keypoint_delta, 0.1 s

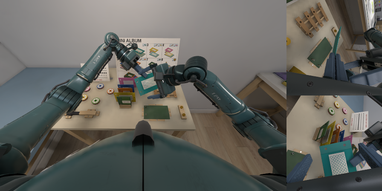R 13 303 317, -69 64 35, -35 -71 61, 108. L 6 305 390, 71 63 -33, 35 -71 -61, 1. Base. Head 0 50. Camera 1293, 0 76 64, 100 0 0

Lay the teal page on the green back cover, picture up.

R480517511497494504503506495 L500500500498503503501497498 E501500
